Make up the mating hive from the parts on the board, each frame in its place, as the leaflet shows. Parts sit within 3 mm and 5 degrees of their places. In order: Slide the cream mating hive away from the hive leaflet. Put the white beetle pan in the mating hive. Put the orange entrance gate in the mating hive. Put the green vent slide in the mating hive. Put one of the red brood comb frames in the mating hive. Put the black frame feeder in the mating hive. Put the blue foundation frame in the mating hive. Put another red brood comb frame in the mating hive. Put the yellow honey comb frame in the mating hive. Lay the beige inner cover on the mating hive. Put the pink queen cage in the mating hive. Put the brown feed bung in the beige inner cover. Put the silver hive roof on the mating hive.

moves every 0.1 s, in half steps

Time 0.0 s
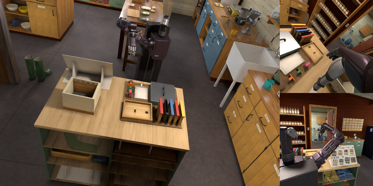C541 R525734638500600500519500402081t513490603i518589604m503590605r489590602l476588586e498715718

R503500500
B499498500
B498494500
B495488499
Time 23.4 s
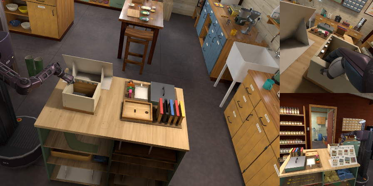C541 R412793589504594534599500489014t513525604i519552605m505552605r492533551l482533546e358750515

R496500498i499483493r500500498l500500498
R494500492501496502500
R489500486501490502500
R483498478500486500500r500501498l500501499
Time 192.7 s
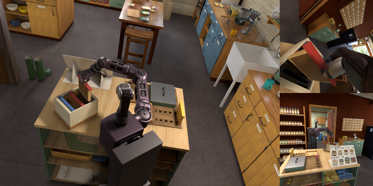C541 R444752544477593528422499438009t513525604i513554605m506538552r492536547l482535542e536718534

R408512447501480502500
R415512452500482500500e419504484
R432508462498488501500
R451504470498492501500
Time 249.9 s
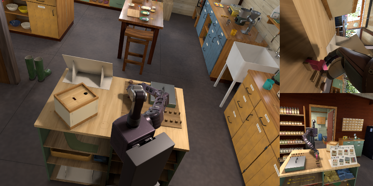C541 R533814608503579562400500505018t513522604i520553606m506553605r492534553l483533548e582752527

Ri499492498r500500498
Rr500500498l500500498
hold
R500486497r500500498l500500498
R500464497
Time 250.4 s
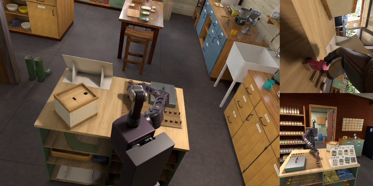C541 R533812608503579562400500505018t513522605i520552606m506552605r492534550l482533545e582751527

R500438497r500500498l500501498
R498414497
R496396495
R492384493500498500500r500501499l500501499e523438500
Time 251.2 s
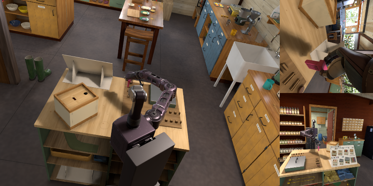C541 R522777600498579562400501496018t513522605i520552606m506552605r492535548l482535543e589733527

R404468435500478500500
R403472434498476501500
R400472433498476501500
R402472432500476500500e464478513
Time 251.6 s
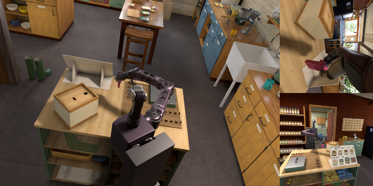C541 R503772587488579560402500480018t513522605i520552606m505552606r491535547l482535543e585731529

R402472432500476500500
R402472432500478500500
R403474434498478501500
R404474435500478500500
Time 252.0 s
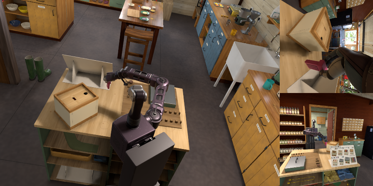C541 R483766574479579557406500465018t513522605i520552606m505552606r491535547l482535543e575727532

R403474434500476500500e439484512
R402472432500476500500e436480509
R403472434498476501500e434482506
R402472432498476501500
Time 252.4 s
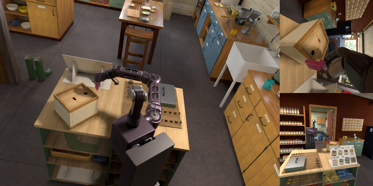C541 R466762562471579553412500452018t513522605i520552606m505552606r491535547l482535543e561723534

R404472435501478502500
R406472434501478502500
R404474432500478500500
R402476432500476500500e411494486
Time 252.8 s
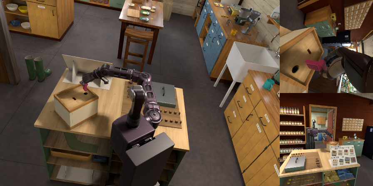C541 R444756547462579547422500437018t513522605i520552606m505552606r491535547l482535543e545722533

R409498439500478500500e414504484
R423530446501482502500e429520484
R448556462501488502500
R474560480
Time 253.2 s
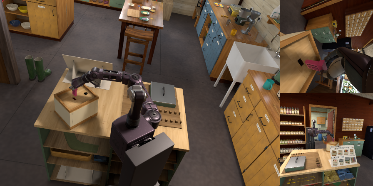C541 R430763538457579543430500429018t513522605i520552606m505552606r491535547l482535543e530725529

R494542492
R501520494
hold
hold
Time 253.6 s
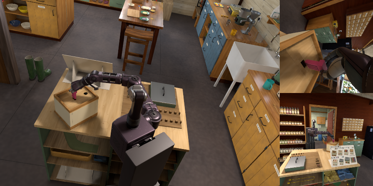C541 R429767537456579543430500429018t513522605i520552606m505552606r491535547l482535543e529729529

hold
hold
hold
R502500499
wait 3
R498504497502500499500
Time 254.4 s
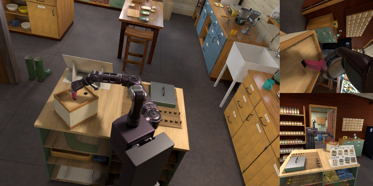C541 R430767537456579543430500429018t513522605i520552606m505552606r491535547l482535543e529729529

R498508497502500496500
R498510497504500495500
R498510497
R498508497
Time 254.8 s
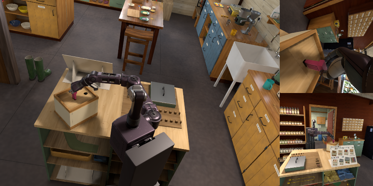C541 R429769538458579544430503429018t513522605i520552606m505552606r491535547l482535543e528729529

hold
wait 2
R499500496
R499504496
R499508496502500499500
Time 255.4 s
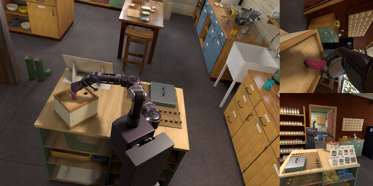C541 R429770538458579544430503429018t513522605i520552606m505552606r491535547l482535543e528730529

R500508497t502513497m500495498r500501500
R500508497
R500508497
hold
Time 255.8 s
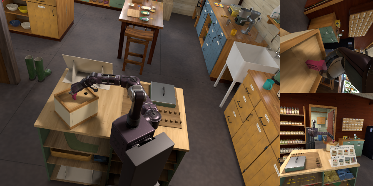C541 R429772538458579545430504429018t513522605i521552606m506552606r491536547l482535543e528730529

hold
R499500496
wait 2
R500514497
R499532498
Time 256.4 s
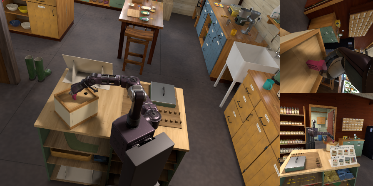C541 R429773537458579545430504429018t513522605i521552606m506552606r491536547l482535543e528731529

R499544498501500502500
R499544498e499518498
R500536497e499514498
R500528497
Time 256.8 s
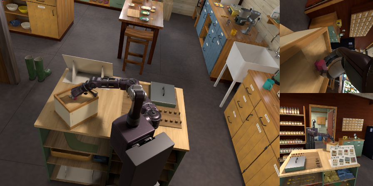C541 R429781538458579545430503429018t513522605i521552606m506552606r491536547l482535543e527735529

R499518496
hold
hold
Rt501507498i499497499m500497499
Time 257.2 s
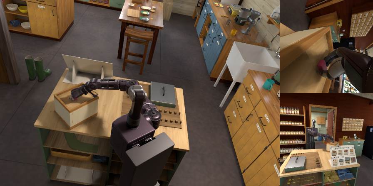C541 R429784538458578545430503429018t513522605i520552606m506552606r491536547l482535543e527737528

Rt500501500i500501500m500500501
Rt500498500i500503500m500502500
Rt500496500i500505500m500505500
Rt500494500i500511500m500509499r500500501l500500501
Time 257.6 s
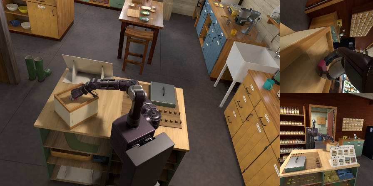C541 R429784538458579545430503429023t513518605i519553605m506555606r491536547l482535543e527737528

Ri500512500r500500503l501498502
Rt500500499i501511500m500504499r500499503l500498504
Rt500502500i501508500m500501500r500498505l500499503
R500492497t500503500r500499503l500499503
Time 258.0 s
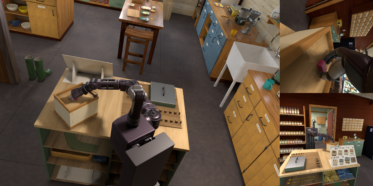C541 R429784538458579545430503429033t513517605i519563605m506561605r492534552l482533546e527737528

R500478497r500500503l501500504
R502460493i501500501r500500502
R507444487i500496501l500500501
R515436481i500495500r500500501l500500501
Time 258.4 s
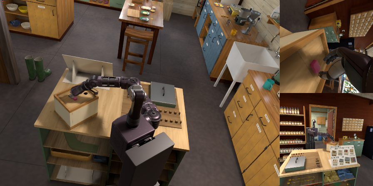C541 R430776536458579545430503429032t513518605i520563606m506561605r492534554l482533549e528733529

R520434474r500500501
R520442474e519454505
R516456478
R509472485r500499501
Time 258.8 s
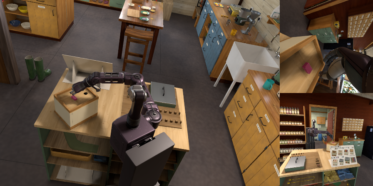C541 R434765532458579545430503429030t513518605i520561605m506561605r492534555l482533550e533724530

R504488492
hold
hold
R499486496
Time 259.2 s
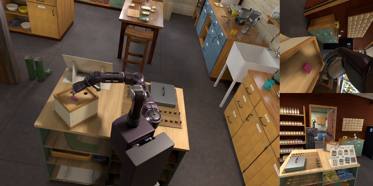C541 R434764532458579545430503429030t513518605i520561605m506561605r492533556l482533550e533723530

R499472496
R499466496
R499472496
R499482496
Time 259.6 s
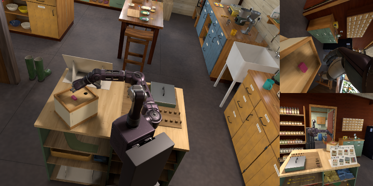C541 R434758532458579545430503429030t513518605i520561605m506561605r492533556l482533550e534721530

hold
hold
hold
B498499500
B493496498
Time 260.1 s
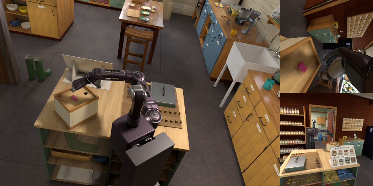C541 R434758532458579545430503429030t513518605i520561605m506561605r492533556l482533550e534721530

R500498497 B486491496
B479486494
B471481492
B464476490
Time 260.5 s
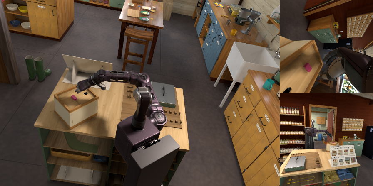C541 R445758530459579546429504430030t513518605i520561605m506561605r492533556l482533550e545720527

B458472489
B454469488
B449466486
B444463484
